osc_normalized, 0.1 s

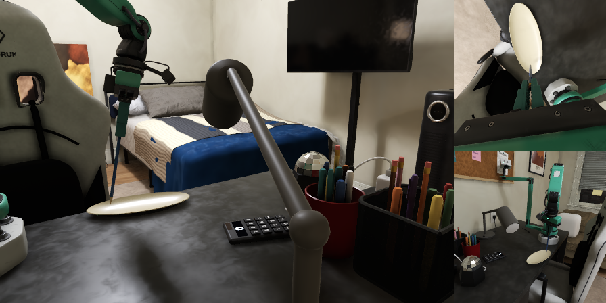R 281 88 175, -25 -8 -97, -21 -97 13, 6. Camera 133 -602 300, 50 83 -25, 85 -52 -2

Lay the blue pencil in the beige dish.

[0.015, -0.004, -0.005, 0.000, 0.000, 0.000, 0.88]
